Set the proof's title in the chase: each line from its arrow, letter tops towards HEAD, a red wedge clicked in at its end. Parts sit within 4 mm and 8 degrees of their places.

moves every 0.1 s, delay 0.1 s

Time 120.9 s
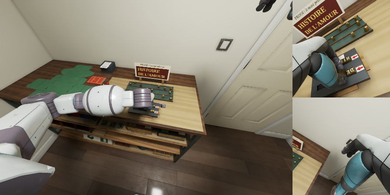C547 R602510349500600500521500598119t521486652i530630654m506630655e659525258 L508640354501600500487500401002t521458653i524426654m509445579e387592319 E512547

L500506500
L502504500
L503502499
L503501499
L501502500
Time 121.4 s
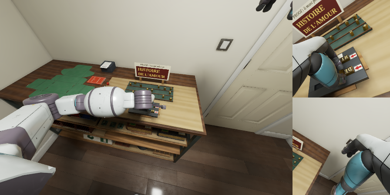C547 R602510349500600500521500598119t521486652i530630654m506630655e659525258 L509642354501600500487500401002t521458653i524426654m509445579e388593319 E512547

hold
hold
Lt503489497
hold
Lt502491498i501508498
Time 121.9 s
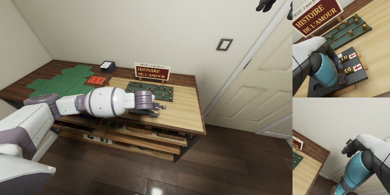C547 R602510349500600500521500598119t521486652i530630654m506630655e659525258 L509642354501600500487500401002t521458653i524426654m509445579e388593319 E512547

Lt500497499i500503499
Lt499500500i500500499
Lt499501500i500499500
Lt500501500
Lt500501500i500499500
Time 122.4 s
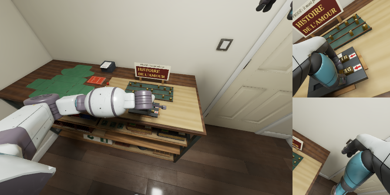C547 R602510349500600500521500598119t521486652i530630654m506630655e659525258 L509642354501600500487500401004t521459653i524424654m509445579e388593319 E512547

Lt500502500i500499500
Lt500503500i500498500m500500502
hold
Lt501502500m500501508
Li500499500m500501506
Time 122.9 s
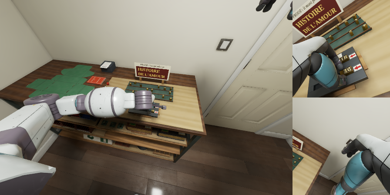C547 R602510349500600500521500598119t521486652i530630654m506630655e659525258 L509642354501600500487500401008t521462653i524422654m509445580e388593319 E512547

L500497500m500501509
L500492500t500501500m500500506
L500487500m500500506e499492504
L501484501i499500500e499491505
L504487508501506500500e499490505
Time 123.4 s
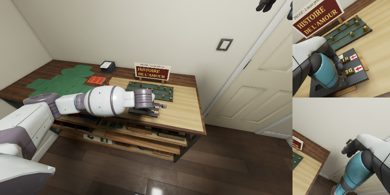C547 R602510349500600500521500598119t521486652i530630654m506630655e659525258 L509638354502600500487500401009t521463653i524421654m509446592e388591321 E512547

L510493517500513500500e498489505
L517497531500522500500e498485507
L523496543500530500500e501480510
L525498547500535499500e505480512
L526498548500536499500e510481515
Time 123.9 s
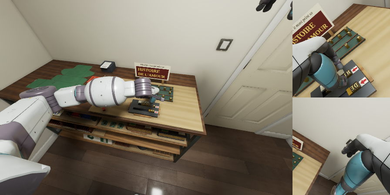C547 R602510350500600500521500598119t521486652i530630654m506630655e659525258 L517635369500600500451500413010t521463653i523421655m509446593e390582326 E512547

L524499546500534499500e517482517
L523499544500532498500e522478520
L522500542500530498500e527481520
L521501540500529499500
L521501539500528499500
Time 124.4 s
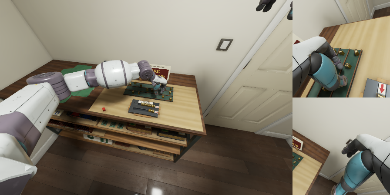C547 R602510349500600500521500598119t521486652i530630654m506630655e659525258 L530635392500600500410500456010t521463653i523421655m509446593e404573336 E512547

L520502537501526499500
L518503533501523499500
L514503524501518500500
L509502515501512500500
L503501507501506500500
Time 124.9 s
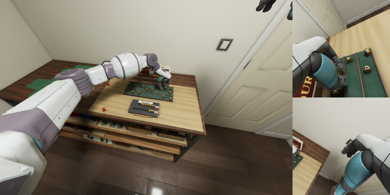C547 R602510349500600500521500598119t521486652i530630654m506630655e659525258 L539637408501600499400501497010t521463653i523421655m509446593e424575342 E512547

L500500502
hold
L500500500500500500500
hold
hold
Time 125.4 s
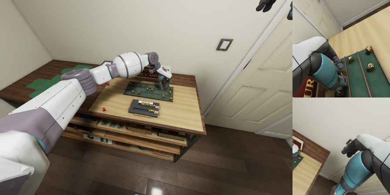C547 R602510349500600500521500598119t521486652i530630654m506630655e659525258 L540637409502600500400502500010t521463653i523421655m509446593e426576342 E512547

L506504505
L510508509500499500500e517499503
L509513507e514501502
L503514503
L500514499
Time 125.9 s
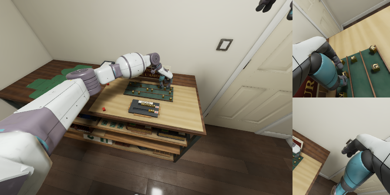C547 R602510350500600500521500598119t521486652i530630654m506630655e659525258 L543641412501600499400501499010t521463653i523421655m509446593e431577343 E512547

L499506500
L500502500
hold
hold
hold
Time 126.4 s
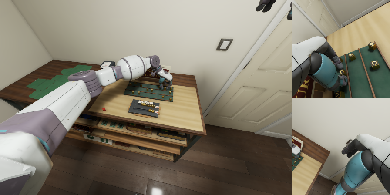C547 R602510350500600500521500598119t521486652i530630654m506630655e659525258 L543644411501600499400501499010t521463653i523421655m509446593e431578343 E512547

Lt500498500
Lt500495500i500504500
hold
Lt500496500
Lt500496500i500504500
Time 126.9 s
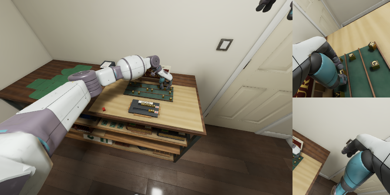C547 R602510349500600500521500598119t521486652i530630654m506630655e659525258 L543644412501600500400501499004t521459653i524424655m509446593e431578342 E512547

Lt500498500i500502500
Lt501495498i501506498m500500498
Lt501490497i502510497m500501496
L500499500t501489496
L500495500t501489497i502510497m500500496
L500490500m500500496
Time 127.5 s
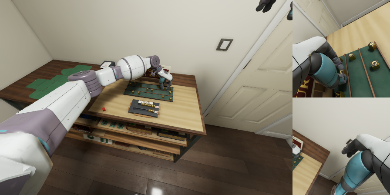C547 R602510349500600500521500598119t521486652i530630654m506630655e659525258 L543643411501600499400501499001t521457653i524425655m509447589e431577342 E512547

L500484500m500500496
L499481499500501500500m500500496
L495486492500507500500
L489493484500514500500m500500496
L482498472499524501500
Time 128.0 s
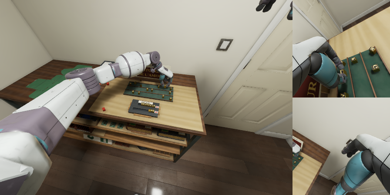C547 R602510350500600500521500598119t521486652i530630654m506630655e659525258 L541636409502600500400502506001t521457653i525425655m509446583e428576343 E512547

L476497464499532501500e488499498
L473498459499536500500m500499498e488498498
L472498459499537500500
L473498458499537501500
L474499458499536502500t502490497m500499499
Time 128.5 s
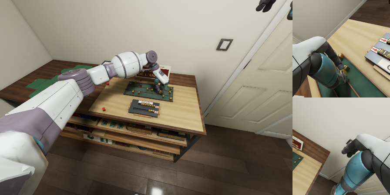C547 R602510350500600500521500598119t521486652i530630654m506630655e659525258 L528635390502600501422501562001t521457653i525425655m509445580e421576341 E512547

L473500459499536502500e493497500
L473501459498537501500e493496500
L472500459498537501500e493497499
L473501460499536502500e492497499
L476501465499532502500e494497499
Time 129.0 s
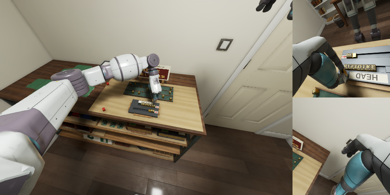C547 R602510349500600500521500598119t521486652i530630654m506630655e659525258 L513635367502600501478499597002t522457653i525425655m509444579e415574340 E512547

L480502470498527502500e495497499
L485500479499520501500e496490501
L490503486499513501500e497485503
L495504493499506501500e500490503
L498505497499502501500
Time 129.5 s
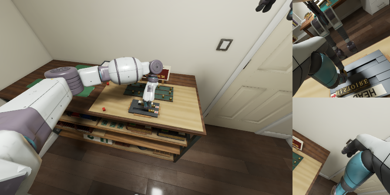C547 R602510350500600500521500598119t521486652i530630654m506630655e659525258 L505636355501600501516499599002t522457653i525425655m509444579e412570340 E512547

hold
hold
hold
hold
L500501500
L501503500500498500500
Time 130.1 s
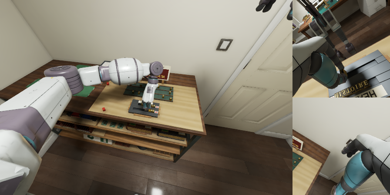C547 R602510350500600500521500598119t521486652i530630654m506630655e659525258 L505637355500600500517500599002t522457653i525425655m509444579e412570340 E512547

L501505500500496500500
L500505500500496500500
L500505500500497500500
L500505500
L500506500
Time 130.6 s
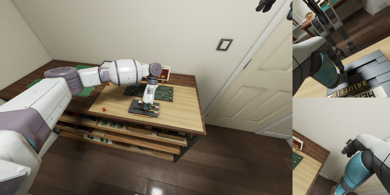C547 R602510350500600500521500598119t521486652i530630654m506630655e659525258 L505639355500600500511500599002t522457653i525425655m509444579e412572340 E512547

L500506499
L501505499t503490497
L503504499
L503504500
hold
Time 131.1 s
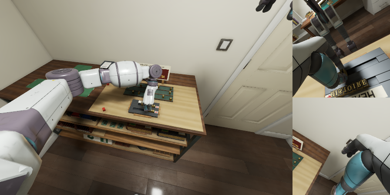C547 R602510350500600500521500598119t521486652i530630654m506630655e659525258 L506642355500600500511500599002t523457653i525425655m509444579e413574339 E512547

L500501500
L500500500
hold
hold
Lt501494498i500506498
Lt500499500i500501500
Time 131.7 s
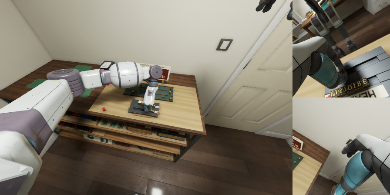C547 R602510350500600500521500598119t521486652i530630654m506630655e659525258 L506643355500600500511500599002t523457653i525425655m509444579e413574339 E512547

Lt500501500i500499500
hold
Lt500501500i500499500
Lt500501500i500499500
Lt500502500i500498500
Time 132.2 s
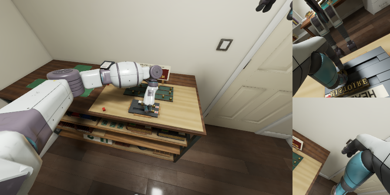C547 R602510350500600500521500598119t521486652i530630654m506630655e659525258 L506643355500600500511500599005t522460653i524423655m509444579e413574339 E512547

Li500498500
Lt500502500m500501503
Lt500502500m500501507
L500498500i499499500m500502509
L500495500t499502500m500501509
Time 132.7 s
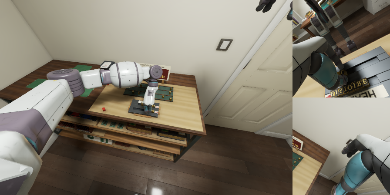C547 R602510350500600500521500598119t521486652i530630654m506630655e659525258 L506642355500600500511500599008t522462653i524421655m509446585e413574339 E512547

L500490500m500500503
L500486500m500500503
L500486502500497500500m500500503e497491502
L500491506500490500500
L499496511500481500500m499499502
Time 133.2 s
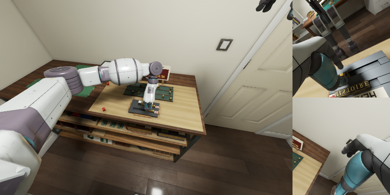C547 R602510349500600500521500598119t521486652i530630654m506630655e659525258 L506636356500600500505500600009t521464653i523420655m509447592e411571340 E512547

L497498517500471500500
L496498521500465499500e475500490
L495498523500462499500e472499489
L496498523500462499500e471500487
L496499522500462499500e471501486
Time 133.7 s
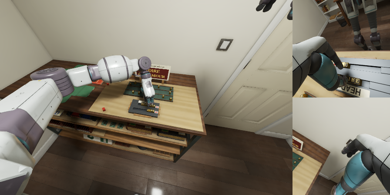C547 R602510349500600500521500598119t521486652i530630654m506630655e659525258 L504635366499600499445500584010t521464653i523420655m508446592e399571335 E512547

L497498523501461499500e471499485
L496499523501461499500e471499485
L496500523501462499500e473498485
L496500523501462498500e475496486
L496499524501461498500e476493487
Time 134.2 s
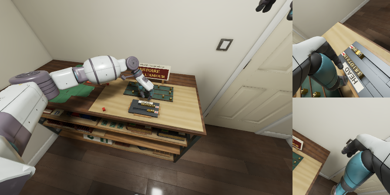C547 R602510349500600500521500598119t521486652i530630654m506630655e659525258 L503635379500600499404500527010t521464653i523420655m508446592e386570328 E512547

L495500523501461499500
L495501522501462499500
L496499522501463499500
L496500522501464499500e492505493
L496501522501464500500e497511494
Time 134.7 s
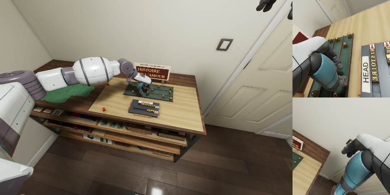C547 R602510349500600500521500598119t521486652i530630654m506630655e659525258 L500634392501600499409501459010t521464653i523420655m508446592e378567324 E512547

L496502522501463500500
L497500523502462500500
L496501522502462500500
L496501523502462501500
L496501524501461501500e522511511
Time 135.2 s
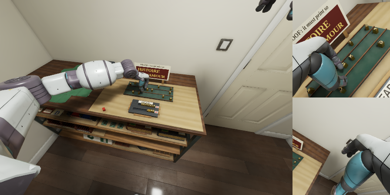C547 R602510349500600500521500598119t521486652i530630654m506630655e659525258 L497635404502600499457500410010t521464653i523420655m508446592e383574325 E512547

L497502524501461501500e527510514
L496501524501462501500e531510515
L496501523501462501500e535510516
L497501522501463502500e538509516
L497502519501467502500e537508515
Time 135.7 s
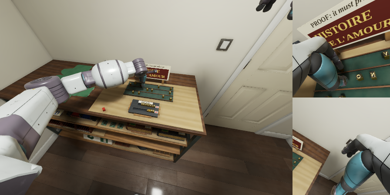C547 R602510349500600500521500598119t521486652i530630654m506630655e659525258 L495636416503600500526499403010t521464653i523420655m508446592e399579332 E512547

L498502516501473502500e532503512
L498502512501480501500e524497510
L499500508501487501500e516495508
hold
hold
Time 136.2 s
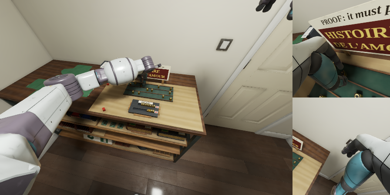C547 R602510349500600500521500598119t521486652i530630654m506630655e659525258 L494637421502600501555500417010t521464653i523420655m508446592e409579337 E512547

hold
hold
L494504504
L489508507
L490512505
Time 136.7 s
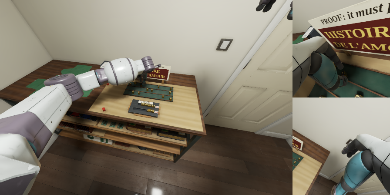C547 R602510349500600500521500598119t521486652i530630654m506630655e659525258 L492638423501600501555500417010t521464653i523420655m508446592e408579336 E512547

L497514502
L500512500500500500500
L501508499
L500503500
hold
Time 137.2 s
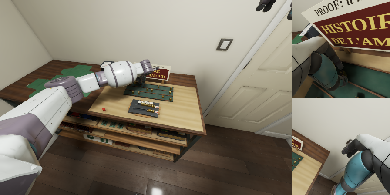C547 R602510349500600500521500598119t521486652i530630654m506630655e659525258 L491643423502600501555500417010t521464653i523420655m508446592e408581335 E512547

hold
hold
Lt500497500i500504500
Lt500496500i500505500
Lt500496500i500505500
Lt500496500i501506500
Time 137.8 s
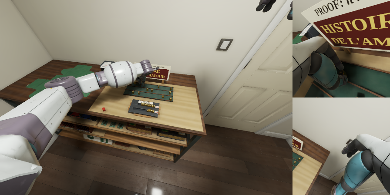C547 R602510349500600500521500598119t521486652i530630654m506630655e659525258 L491643423502600501555500417005t521461653i524424655m508446593e408581335 E512547

Lt500496500i501506500
Lt501497499i501504498
Lt501493498i501508497m501500497
Lt501489497i501511496m501500496
L500497500t501489497
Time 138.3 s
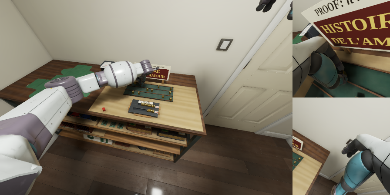C547 R602510349500600500521500598119t521486652i530630654m506630655e659525258 L491643423502600501555500417003t521460653i524427655m509446590e408581335 E512547

L500493500t501488497i502511497m500500496
L500487500m500500496
L500482500m500500496
L501483495500502500500m500500496e495490501
L502490486500504500500
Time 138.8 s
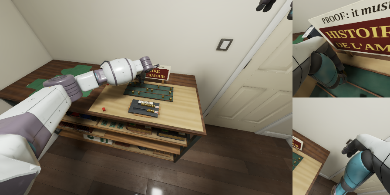C547 R602510350500600500521500598119t521486652i530630654m506630655e659525258 L491637423502600501554500416002t521459653i524427655m509446584e407579336 E512547

L504496473500508500500t502489497m500500496
L505499460499512500500
L507498453499515500500m500499497e474499489
L507498452499515500500e474497489
L507498451499515500500e476499488
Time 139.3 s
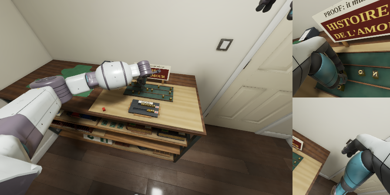C547 R602510349500600500521500598119t521486652i530630654m506630655e659525258 L494635402501600501535501406002t521459653i524427655m509445580e395578331 E512547

L508499451499516500500e478500488
L508499452499516500500e480499488
L507501452499516500500e481499489
L507501451499515500500e482499489
L508502450499515500500e485501490
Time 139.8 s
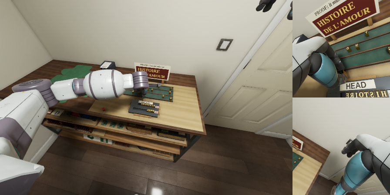C547 R602510350500600500521500598119t521486652i530630654m506630655e659525258 L498635376501600501506501400003t521459653i524427655m509445580e385578325 E512547

L508500455499515499500e487500491
L506502461499513500500e489500492
L504502470499510500500e492500494
L504501479499507500500
L502504487498504500500
